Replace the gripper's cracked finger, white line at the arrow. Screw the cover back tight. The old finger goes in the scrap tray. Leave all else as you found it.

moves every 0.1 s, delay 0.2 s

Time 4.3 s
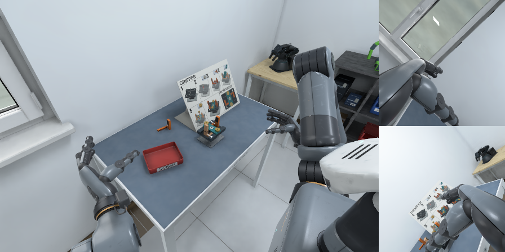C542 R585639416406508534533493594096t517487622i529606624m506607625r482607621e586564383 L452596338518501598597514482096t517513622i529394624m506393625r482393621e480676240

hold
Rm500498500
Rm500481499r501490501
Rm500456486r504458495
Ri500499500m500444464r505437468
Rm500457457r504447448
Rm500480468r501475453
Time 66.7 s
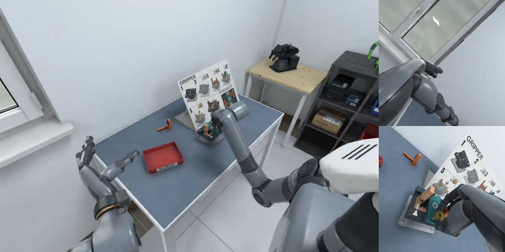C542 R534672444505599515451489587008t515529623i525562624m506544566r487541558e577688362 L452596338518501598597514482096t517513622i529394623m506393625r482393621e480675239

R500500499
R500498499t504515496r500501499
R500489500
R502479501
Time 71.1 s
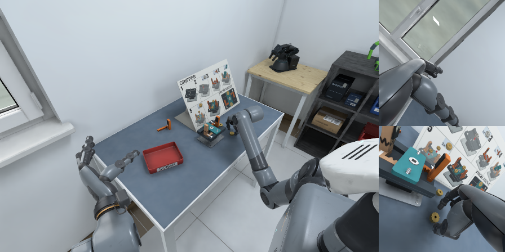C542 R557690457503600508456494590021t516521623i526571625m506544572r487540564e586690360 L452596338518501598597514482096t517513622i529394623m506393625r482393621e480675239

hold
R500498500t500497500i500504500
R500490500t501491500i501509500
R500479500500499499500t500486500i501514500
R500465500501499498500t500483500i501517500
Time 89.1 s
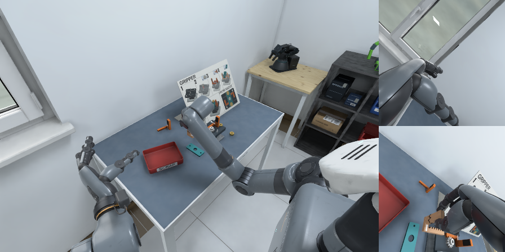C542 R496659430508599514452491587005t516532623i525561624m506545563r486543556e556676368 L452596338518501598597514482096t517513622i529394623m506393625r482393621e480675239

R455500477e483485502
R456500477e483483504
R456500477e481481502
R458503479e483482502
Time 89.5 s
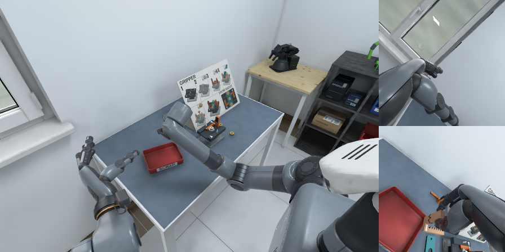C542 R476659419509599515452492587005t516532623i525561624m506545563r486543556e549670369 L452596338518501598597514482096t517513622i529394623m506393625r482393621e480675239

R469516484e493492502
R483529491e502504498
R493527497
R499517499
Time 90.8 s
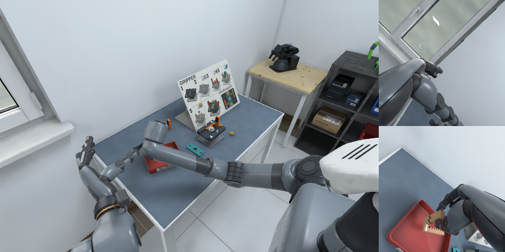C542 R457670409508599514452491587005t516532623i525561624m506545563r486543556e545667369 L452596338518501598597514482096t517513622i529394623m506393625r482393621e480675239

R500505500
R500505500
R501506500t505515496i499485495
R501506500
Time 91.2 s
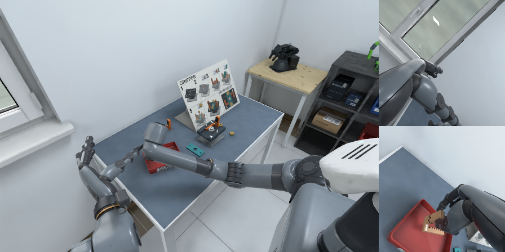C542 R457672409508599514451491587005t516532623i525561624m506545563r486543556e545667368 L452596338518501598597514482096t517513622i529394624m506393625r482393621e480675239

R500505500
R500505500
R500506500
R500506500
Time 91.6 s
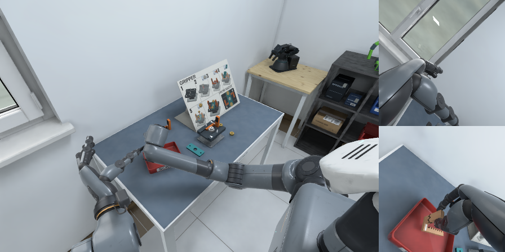C542 R457675409508599514451491587005t517531624i525561625m506545563r486543556e546668368 L452596338518501598597514482096t517513622i529394624m506393625r482393621e480675239

R500505500
R501505500
R501505500
R500505500
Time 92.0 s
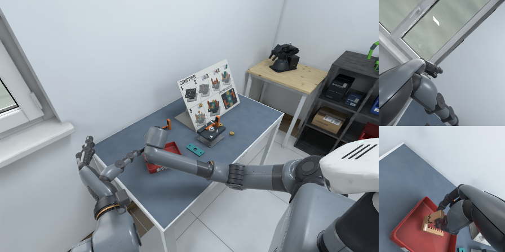C542 R457677410508599514452491587005t518531624i525561625m506545563r486543556e547669368 L452596338518501598597514482096t517513622i529394623m506393625r482393621e480675239

R500505500
R500505500
R500505499
R500505499
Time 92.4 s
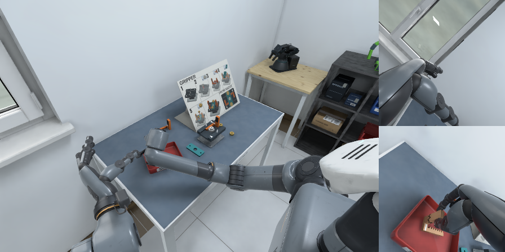C542 R458680410508599514452491587005t518531624i525561625m506545563r486543556e547670367 L452596338518501598597514482096t517513622i529394623m506393625r482393621e480675239

R501505500
R501505500t503515495
R500499500
hold
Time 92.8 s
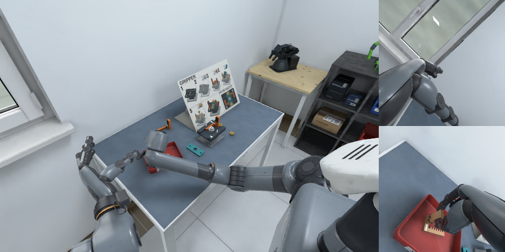C542 R458681409508599515451491587005t518532624i525562625m506545563r486543556e548671367 L453596338518501598597514482096t517513622i529394623m506393625r482393621e480675239

R500500501
hold
hold
hold
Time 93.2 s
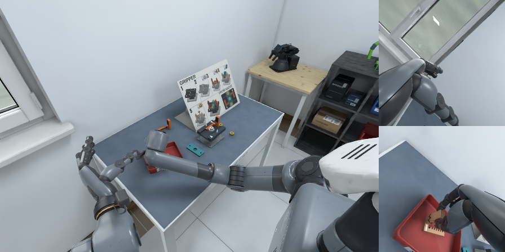C542 R457681409508599514451491587005t517532623i525561625m506545563r486543556e548671367 L452596338518501598597514482096t517513622i529394623m506393625r482393621e480675239

Rt501508498i499491497
Rt500501500i500499500
Rt500499500i500501500
Rt500499500i500502500
R500499500t500498500i500502500
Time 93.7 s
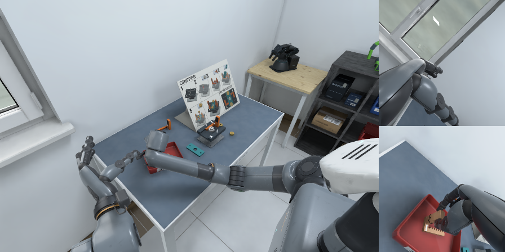C542 R458681409508599514452491587007t517530624i525563625m506545563r486543556e548671367 L452596338518501598597514482096t517513622i529394623m506393625r482393621e480675239

R500496500t500498500i500502500
R500490500t501492500i501507500m500499504r500499503
R501486500i501508500m500500506r500498506
R501487500t500494500m500500506r500498508
R500490500m500500506r500499506
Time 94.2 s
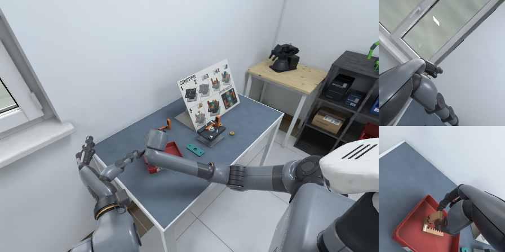C542 R457679409508599514452491587012t517527624i525566625m506545564r486542557e547670367 L452596338518501598597514482096t517513622i529394623m506393625r482393621e480675239

R500494500m500500505r500500504
Rt500499500m500499505
Rr500500502
hold
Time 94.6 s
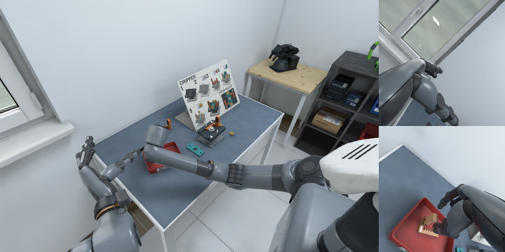C542 R458675409508599514452491587021t517521624i526572625m506544572r487541565e546669368 L452596338518501598597514482096t517513622i529394623m506393625r482393621e480675239

R500499500500499500500t500499500i500501500
R500496500501494500500
R500491500503488500500t500499500
R502487504505481500500
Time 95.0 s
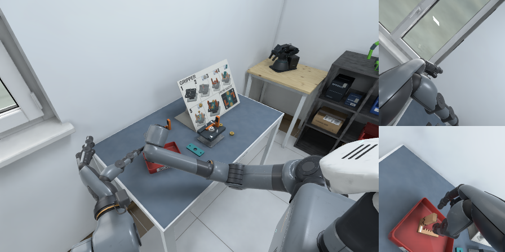C542 R458675409508599514451491587021t517521624i526573625m506544575r487541567e546669368 L452596338518501598597514482096t517513622i529394623m506393625r482393621e480675239

R504486512506476500500
R506491528505478500500
R508497543504481501500
R510501549503482501500
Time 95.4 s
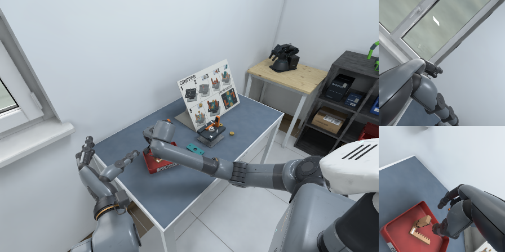C542 R458670412503597523430486570022t517520624i526573625m506544575r487541567e551670372 L452596338518501598597514482096t517513622i529394623m506393625r482393621e480675239

R510501550504482501500
R510500550504483501500
R510500550504483501500
R510500550504482501500
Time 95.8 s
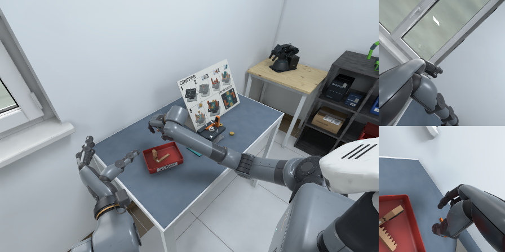C542 R461669432496596528413482547022t517520624i526573625m506544575r487541567e560668381 L452596338518501598597514482096t517513622i529394623m506393625r482393621e480675239

R510500550504482501500
R510500550504482501500
R509502547504482501500
R507508532505478501500
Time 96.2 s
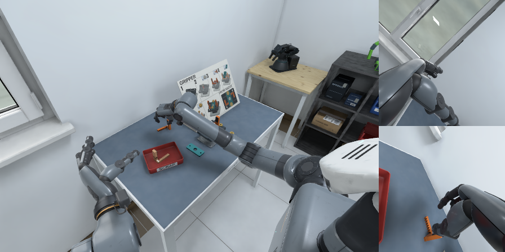C542 R465669454487594532404479521022t517520624i526573625m506544575r487541567e564660389 L452596338518501598597514482096t517513622i529394623m506393625r482393621e480675239

R504513515506476501500
R502512505505481501500
R501508501503488500500
R500504500
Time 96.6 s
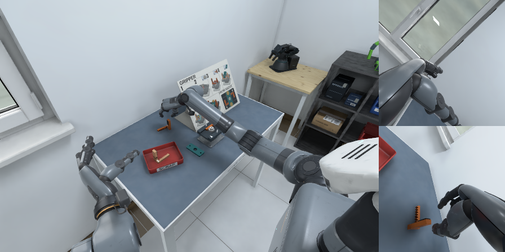C542 R468673468476591533403478489022t517520624i526573625m506544575r487541567e563650395 L452596338518501598597514482096t517513622i529394623m506393625r482393621e480675239

hold
R500500499500500500500
hold
hold
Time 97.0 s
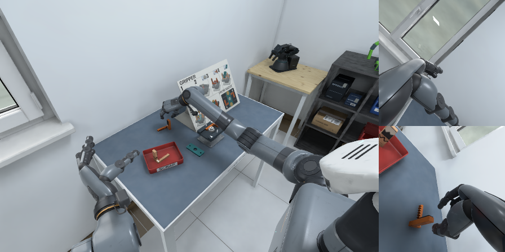C542 R468675469472590533405479478022t517520624i526573625m506544575r487541567e562648395 L452596338518501598597514482096t517513622i529394623m506393625r482393621e480675239

hold
R501502500500499500500
R502504500
R503505500
R502505500
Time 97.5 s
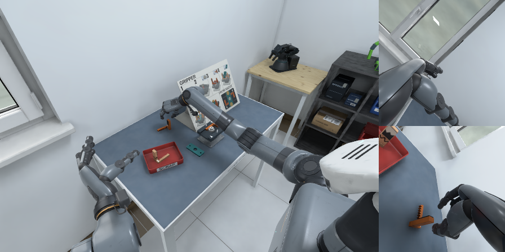C542 R468675468472590533405479477022t517520624i526573625m506544575r487541567e562648395 L452596338518501598597514482096t517513622i529394623m506393625r482393621e480675239

R501505500
R500505500
R500506500
R500506500
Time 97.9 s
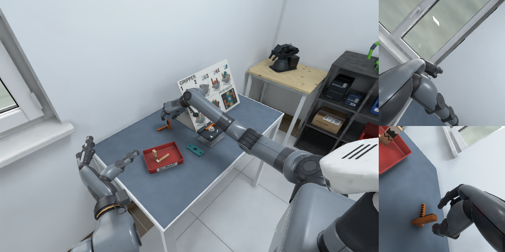C542 R469677469472590533405478477022t517520624i526573625m506544575r487541567e563649395 L452596338518501598597514482096t517513622i529394623m506393625r482393621e480675239

R500505500
R500505500
R500505500
R500505500
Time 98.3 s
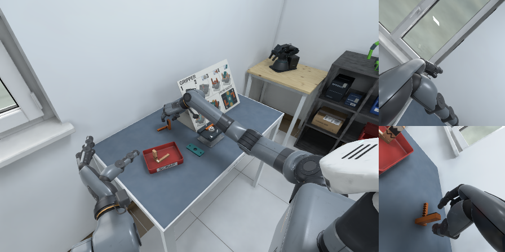C542 R469680469472590533405478477022t517520624i526573625m506544575r487541567e563649395 L452596338518501598597514482096t517513622i529394623m506393625r482393621e480675239

R500504500
R500503500
hold
hold
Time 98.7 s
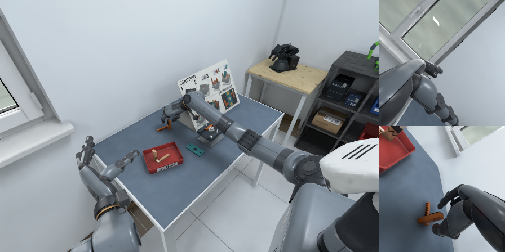C542 R469682469471590533405478477022t517520624i526573625m506544575r487541567e562650395 L452596338518501598597514482096t517513622i529394623m506393625r482393621e480675239

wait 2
R501500499500499500500t500503500i500497500
R501501499t500505500i499494500
Rt500505500
Rt500505500i500494500
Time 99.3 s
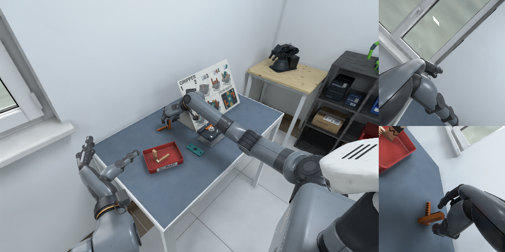C542 R469683468471590533405478476022t517520624i526573625m506544575r487541567e562650395 L452596338518501598597514482096t517513622i529394623m506393625r482393621e480675239

Rt500504500i500494500
Rt500504500i500494500
Rt500504500i500494500
Rt500505500i500494500
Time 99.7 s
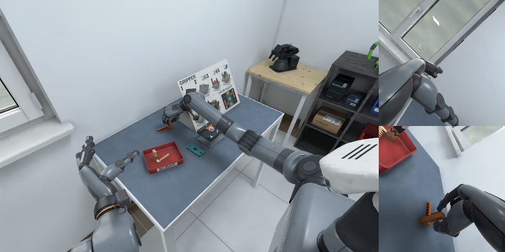C542 R469683468471590532405478476012t517526624i525565625m506544575r487541567e562650395 L452596338518501598597514482096t517513622i529394623m506393625r482393621e480675239

Rt500505500i500494500
Rt500505500i500493500
Rt500503499i500496498
Rt501508497i499490496m500500498r500500498
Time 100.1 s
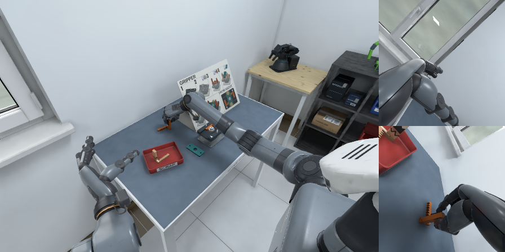C542 R469683468471590532405478476004t517531624i525559626m506544575r487541567e562650395 L452596338518501598597514482096t517513622i529394623m506393625r482393621e480675239

Rt502515495i499486493m500500497r500500497
Rt502516495i499485494
Rt503516495i499485494m500500497r500500497
Rm500500497r500500497
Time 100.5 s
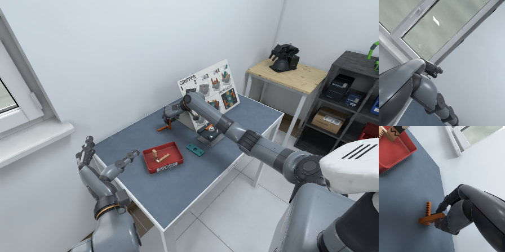C542 R469683468471590532405478476002t516532623i524557625m506544573r487541565e562650395 L452596338518501598597514482096t517513622i529394623m506393625r482393621e480675239

Rm500500497
Rm500500497r500500497
hold
R500498500m500500497r500500497
R500495499500501500500
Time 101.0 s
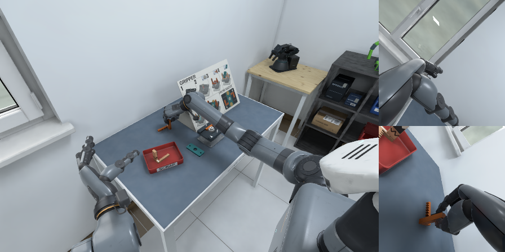C542 R469683468471590532405478476001t516532623i524557625m506544569r487541561e562650395 L452596338518501598597514482096t517513622i529394623m506393625r482393621e480675239

R500484495500507500500m500500497r500501498
R501474490500515500500
R503469485500521500500
R505470482500525500500i499484493m500501499r500501499
